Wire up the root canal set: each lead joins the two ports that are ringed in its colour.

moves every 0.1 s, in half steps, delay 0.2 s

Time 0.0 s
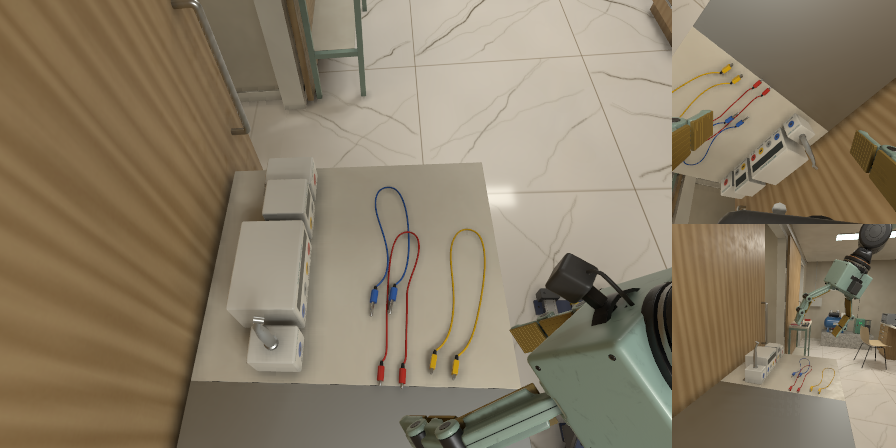C558 R523629274457590510423469444176e634463250

hold
R500496500
R500484500e500484500
R500468500e499466501
R500454500e500454500
R500446500e507452499
R500448500e507454499
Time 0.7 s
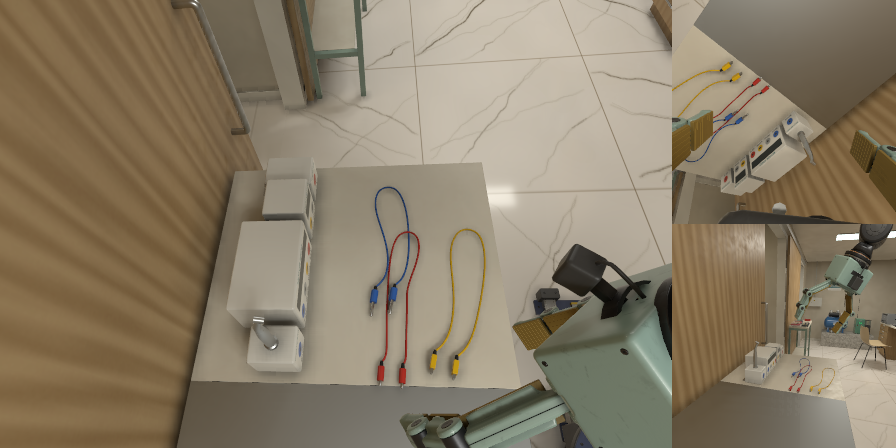C558 R523623274457590510423469444176e635457249

R500452500e504456499
R500460500e499458501
R500460500e497458500
R500460500e497458500
R500458500e500458500
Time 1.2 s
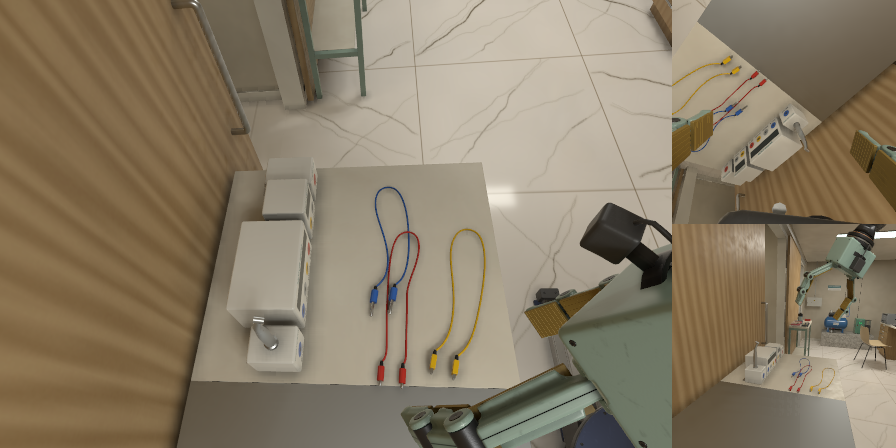C558 R524611274457590510423469444176e636445249

R500460500e497458500
R500470500e489460503
R499486501e489476503
hold
hold
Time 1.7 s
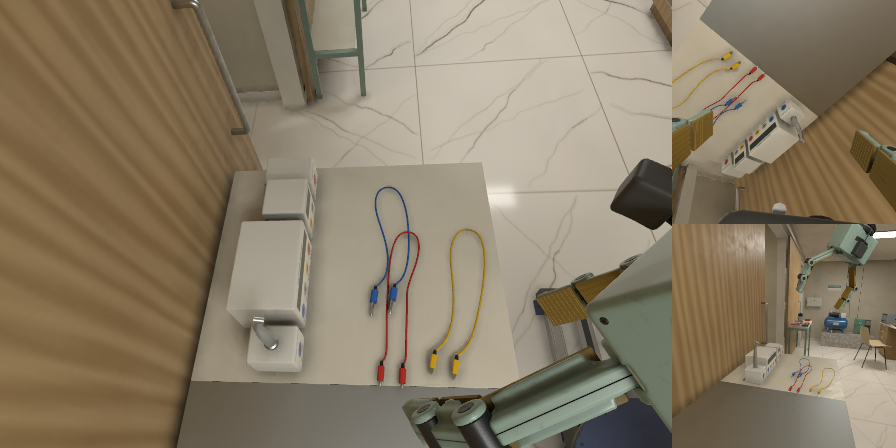C558 R523602274457590510423469444176e634436250

hold
hold
hold
B500497501
B500490502
R500500500 B500480504
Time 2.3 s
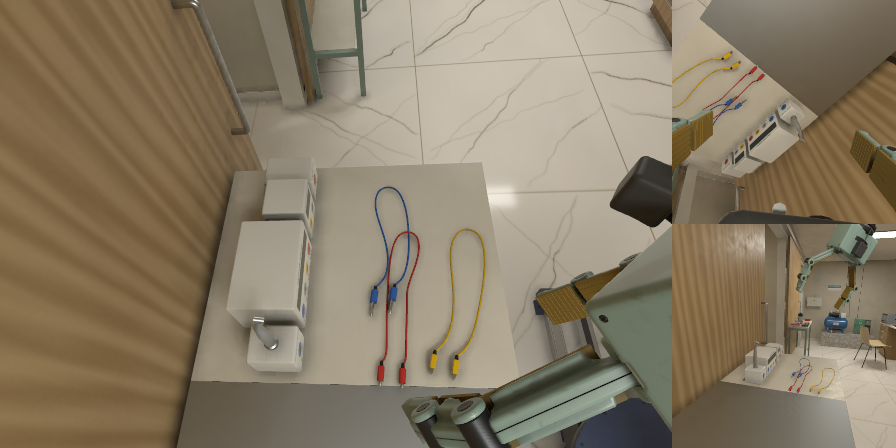C558 R523602274457590510423469444176e634436250

B500471506
B500463508
B499456510
B499450512
B499444513
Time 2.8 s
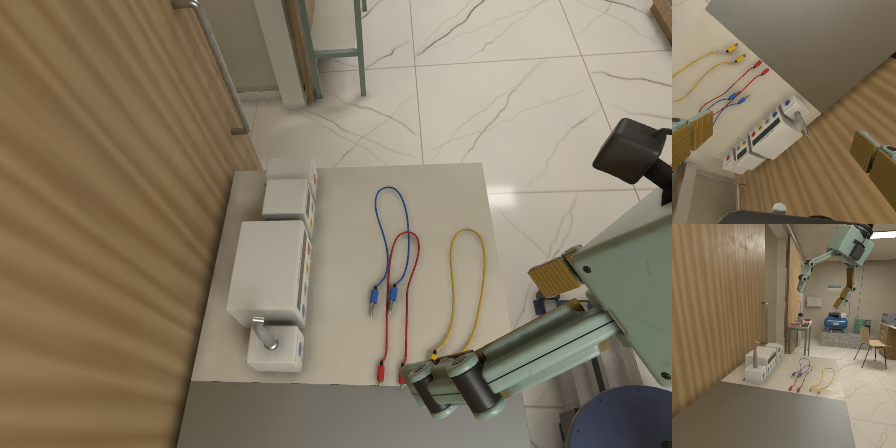C558 R523602284457590509424469442176e635436264

B498439514
B497435514
B496433515
B495432515
B495432515
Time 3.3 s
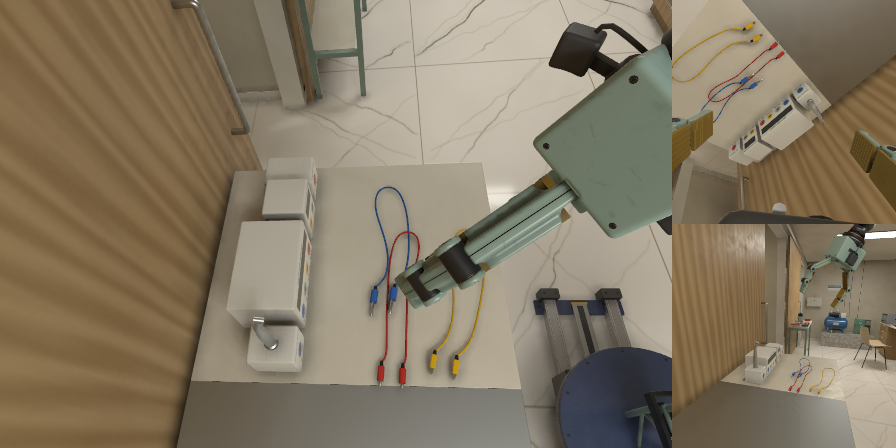C558 R524602308456590507427469439176e636436294

B494433515
B493436514
B493440514
B494444513
B494449511
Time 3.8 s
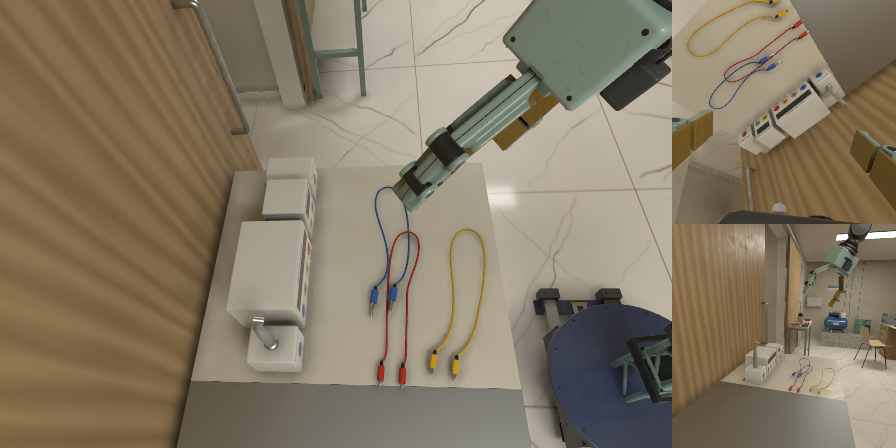C558 R525602334456590504431469435176e637436326

B494456510
B494464508
B495472506
B497480504
B499489503
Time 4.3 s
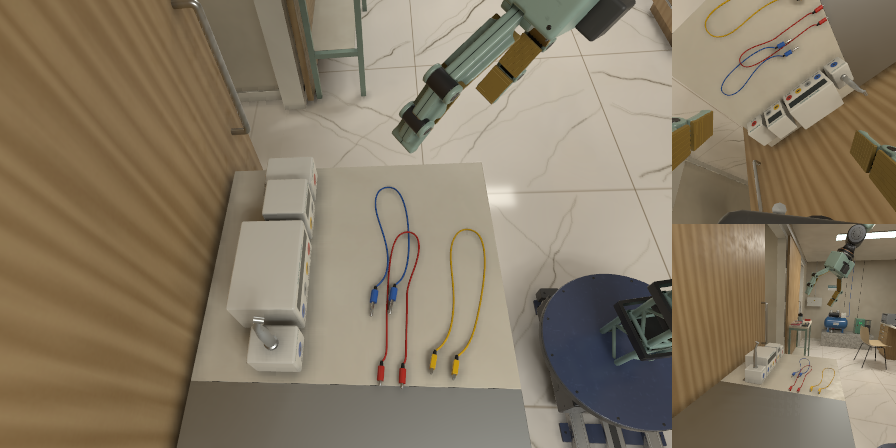C558 R525602351456590503433469432176e638436346

hold
hold
hold
hold
hold
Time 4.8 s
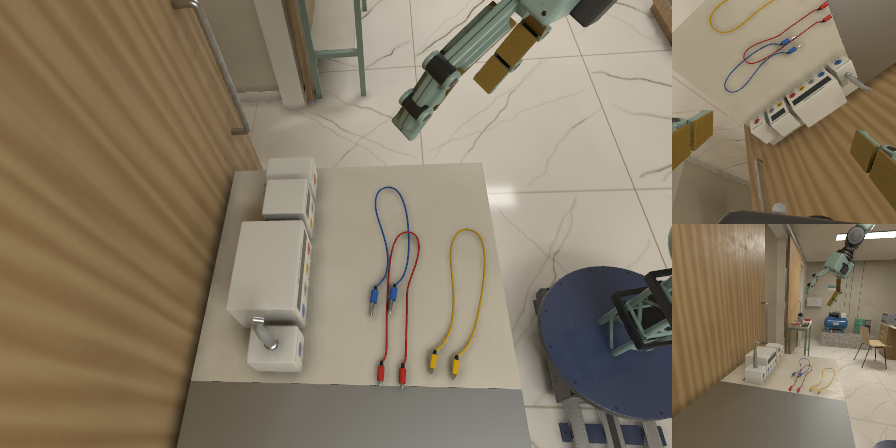C558 R525602354456590502434469432176e638436348

hold
R495502489500502503500
R488504476498504504500
R480508465495506506500
R478512462493508507500
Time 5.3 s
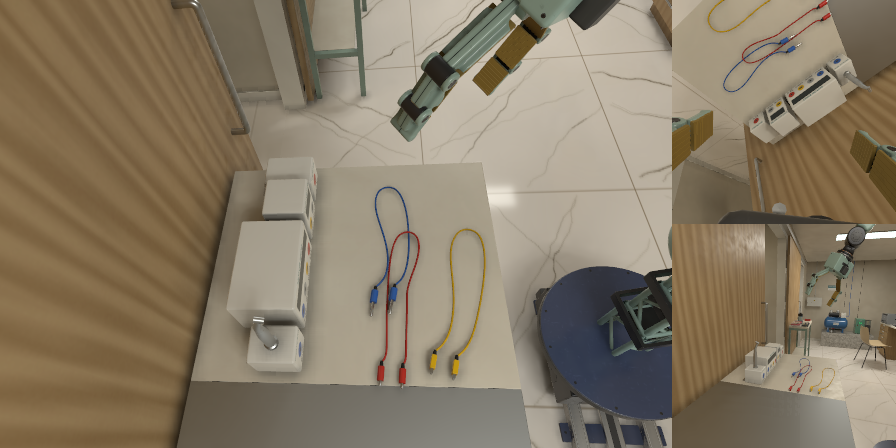C558 R524603352454589502433468433176e637436348

R475518454489510508500
R473524443486512508500
R474524450485512506500
R481520459486508505500
R489518464488506504500
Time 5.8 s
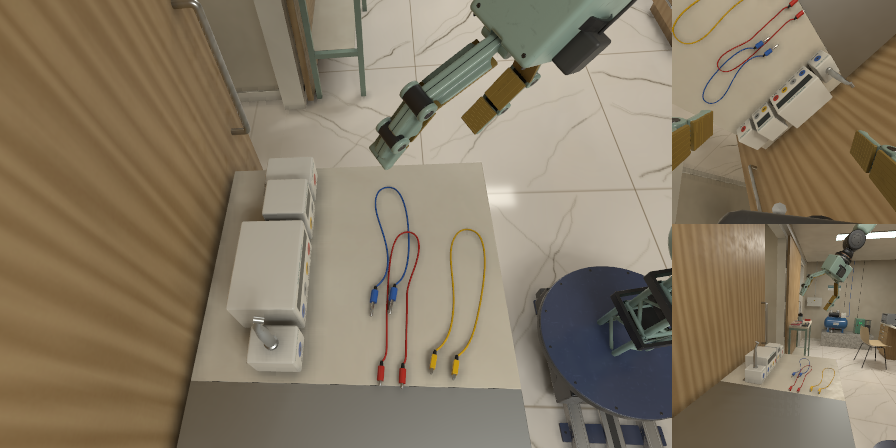C558 R517607341450586499429458444176e629439345

R488520465487504502500
R483522465483506500500
R484528463480506499500
R483532458476510497500
R479538456472512495500
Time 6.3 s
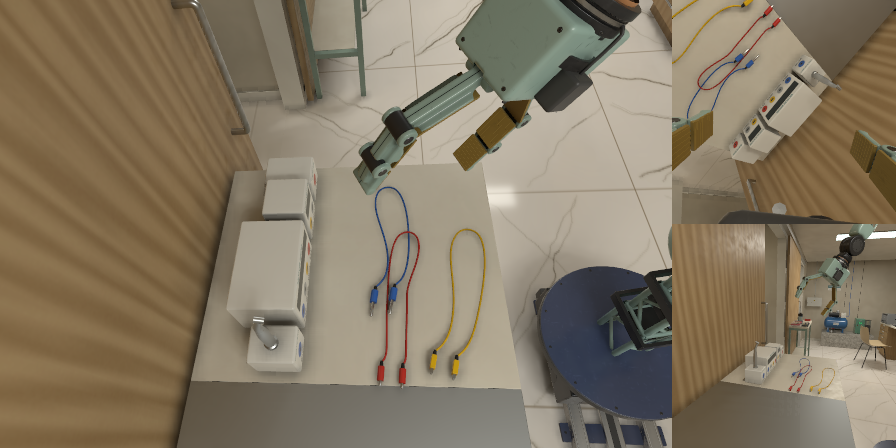C558 R513612333448585492426451453176e622441343

R480542458471512493500
R480542461473512492500
R479542463471512491500
R479544463471512486500
R482546467470512482500
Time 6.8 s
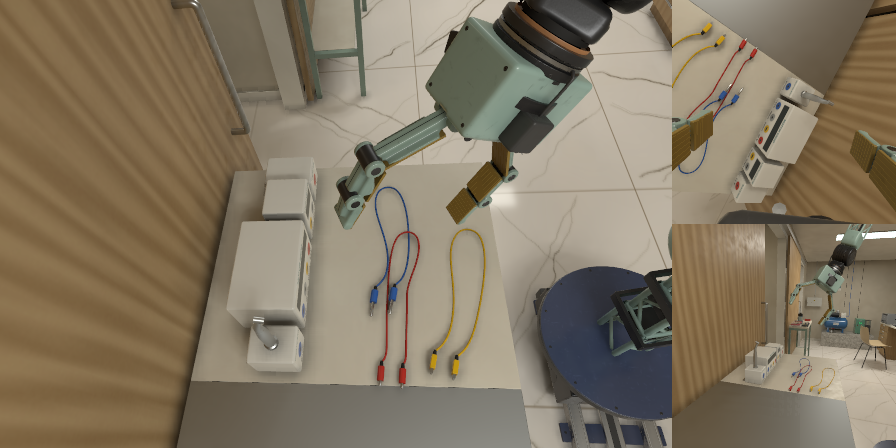C558 R508622322452585478419448475176e607448343

R482548467472512481500
R483552468474512477500
R483552468474512474500
R484554470478512472500
R486556473481514469500
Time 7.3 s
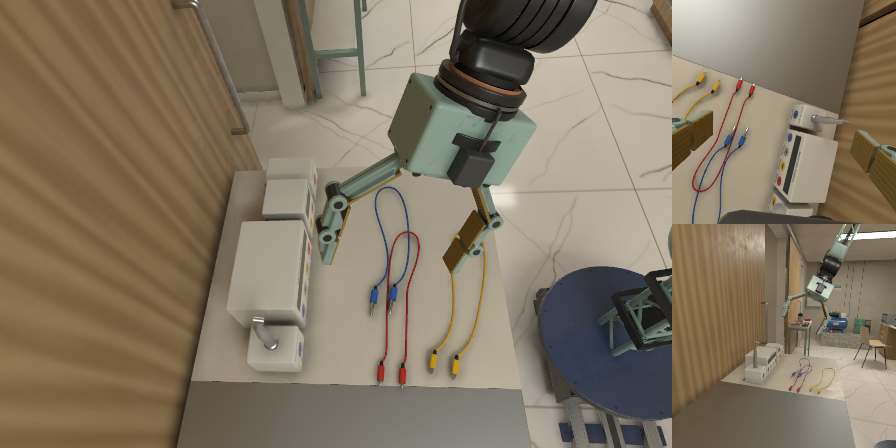C558 R503635313466586463408462496176e590459345

R486558476484514467500
R488558479490512468500
R492552486495510472500
R496542491497508478500
R498532494497508482500
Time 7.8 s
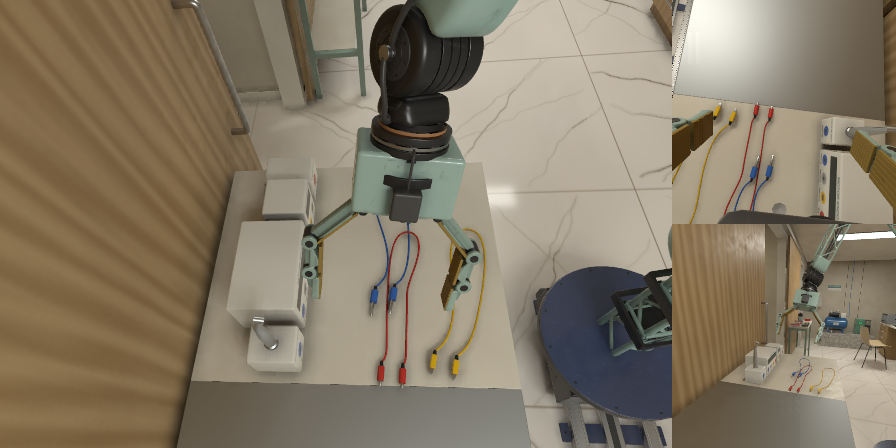C558 R500650307487589457401490510176e572474344

R498524497501506487500
hold
hold
hold
hold
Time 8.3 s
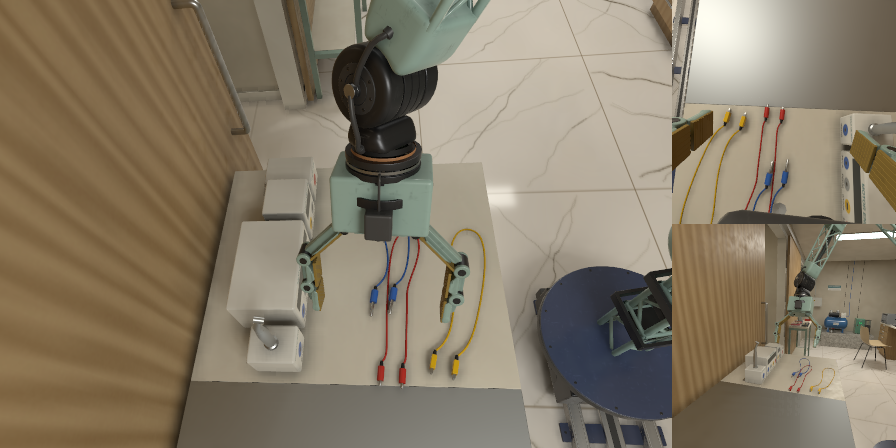C558 R500655306494590457401500514176e567479344

R500522493500500500460
R500546486500500500460
R500570478500500500460
R500578476500500500460
R500584476500500500460
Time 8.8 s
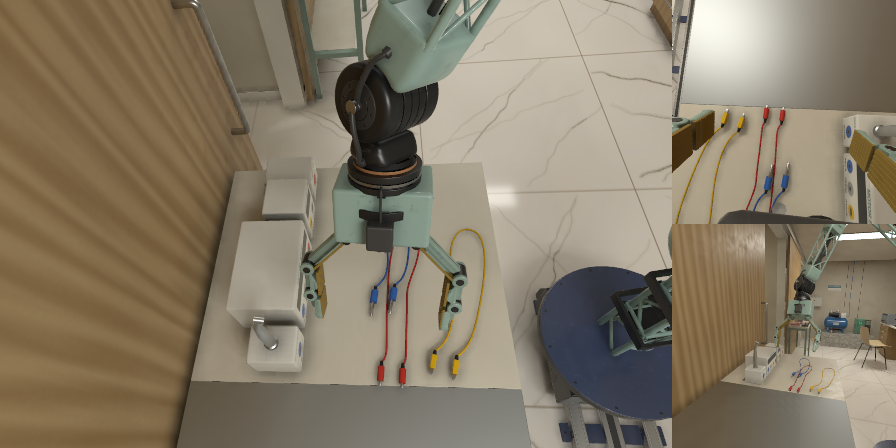C558 R500664303494590457401500514160e562484342

R497590478500500500460
R500580483500500503460
R501564487500500503460
R500548493500500503460
R498536497501500502460
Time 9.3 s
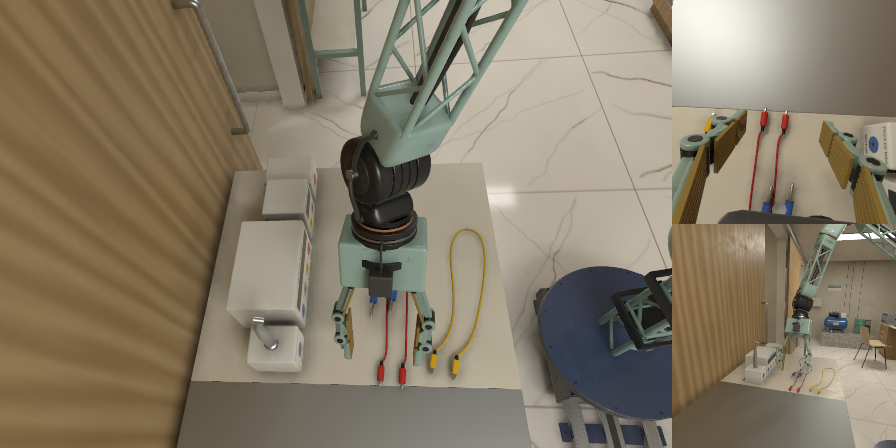C558 R500685298495590456401501513088e550500338

R499518498501502502460
R500504500501502502472
hold
R498500501500500500500
R500500500
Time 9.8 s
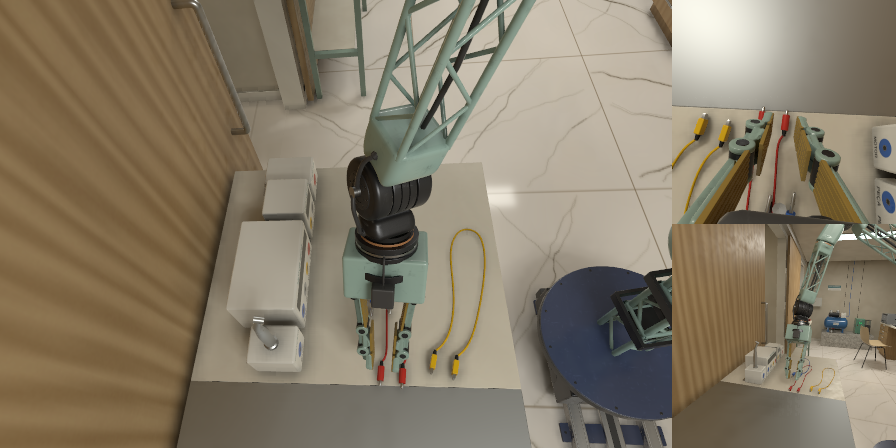C558 R500690297494590457401500514032e548503337

hold
hold
hold
R497520500
R496538498
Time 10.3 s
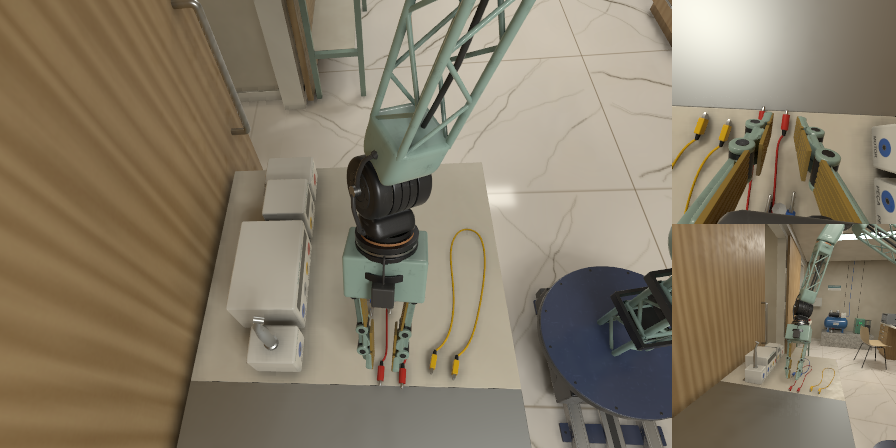C558 R500690297494590457401500514032e547503337

R495550496
R495544496
R499534498
R497522500
R500510500
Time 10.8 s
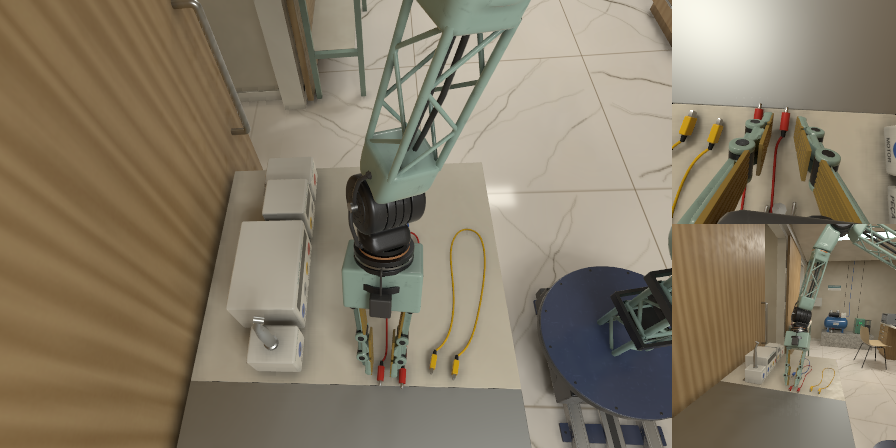C558 R499700297495590457401501513032e542512336

hold
hold
R500506500500500500490
R500506500500500500490
R500506500500500500490
hold
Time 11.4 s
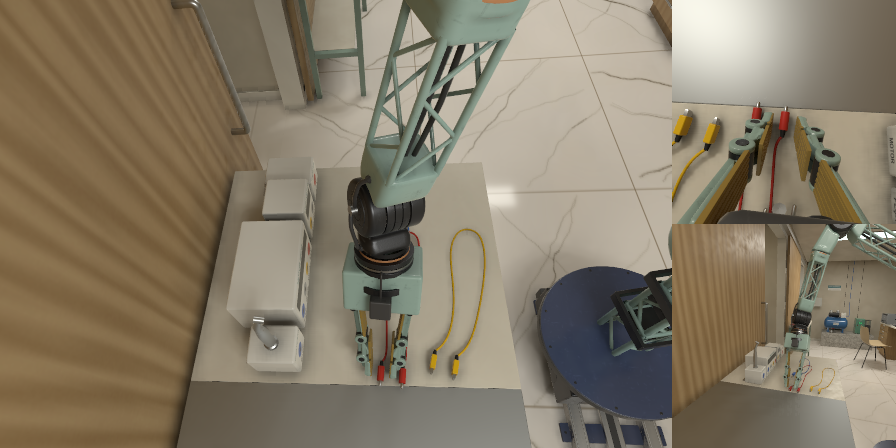C558 R499701297494590456401500513032e542513336

R500504497500500500478
hold
hold
hold
R501496502
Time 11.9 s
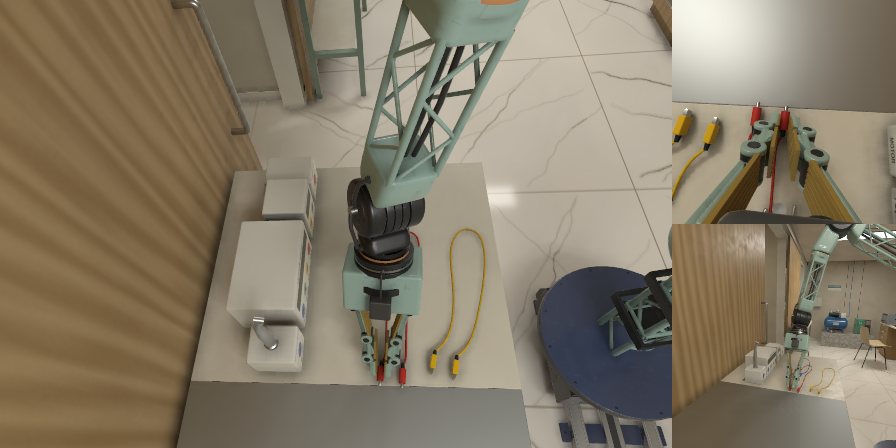C558 R499701297494590457401500514012e542513336

R500484507
R498470521500506500500
R498460538500518500500
R495460562500528500500
R494464585500534500500
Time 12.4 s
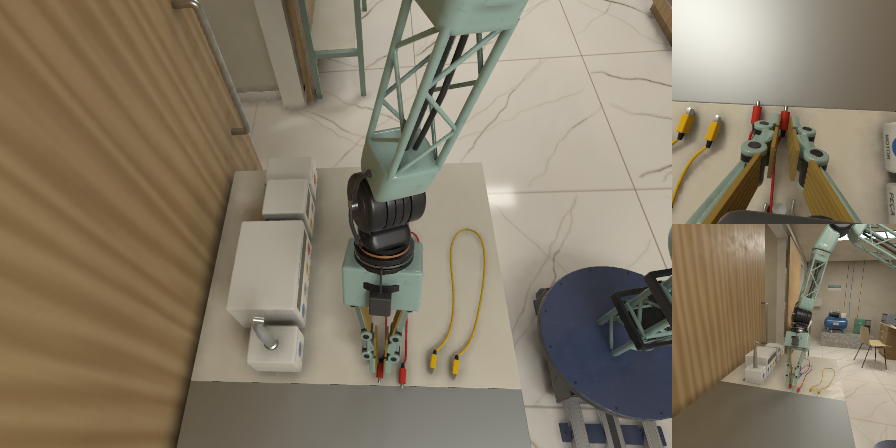C558 R499697300493590457401500517011e544508339

R491470602499536498500
R491476606499538498500
R490482607502538499500
R489486610503540500500
R487490611503540500500
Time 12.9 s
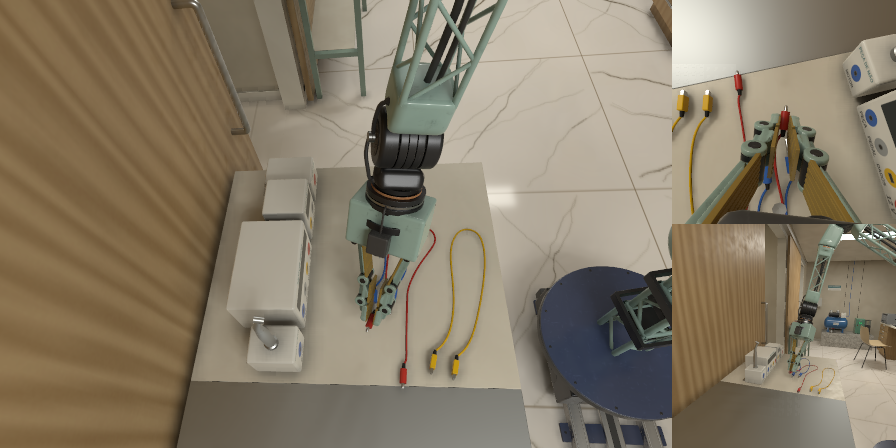C558 R496689324479589460412501547011e550500357

R487494611503540500500
R485496611503538500500
R485496611503538500500
R483500612503540500500
R480502611503540500500
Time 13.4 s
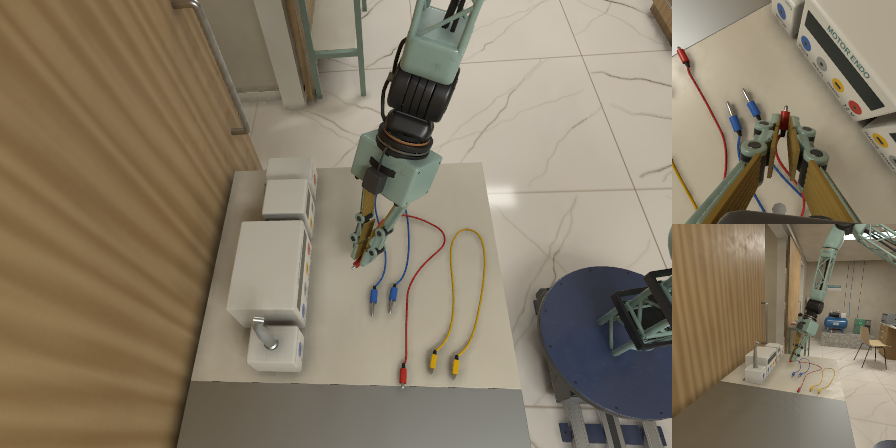C558 R493686353467589470434501575011e554497374

R479504613503540500500
R477506611503540500500
R474510606503540500500
R471514598503540500500
R470518587503542500500
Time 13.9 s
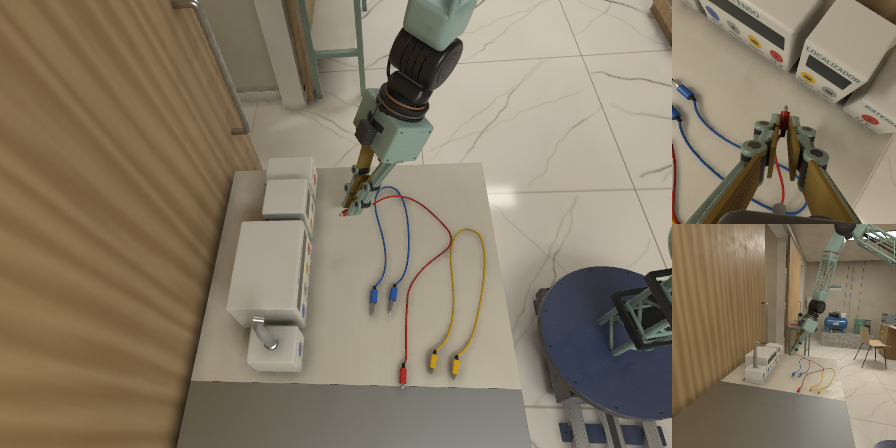C558 R489688382458589482464502593011e556500388

R466520570506542501500
R468520549506538501500
R471520528506530501500
R478514513504520502500
R488506504503510500500
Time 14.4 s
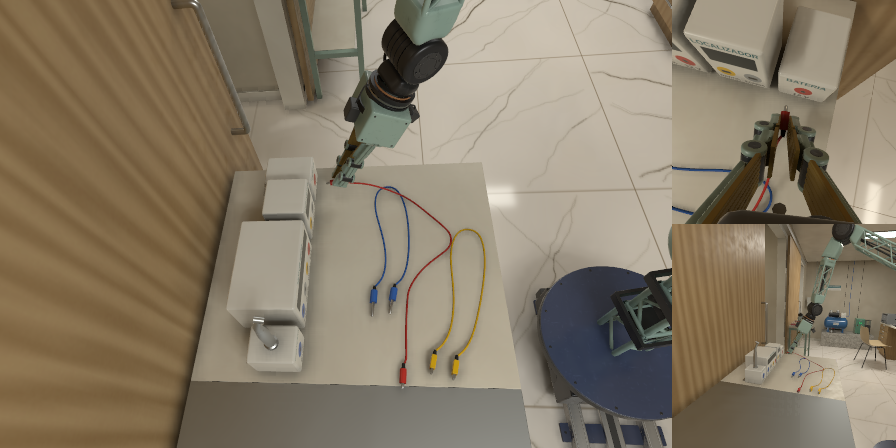C558 R482693401455589498498502600011e553505390

hold
hold
hold
hold
R491500501500502503500
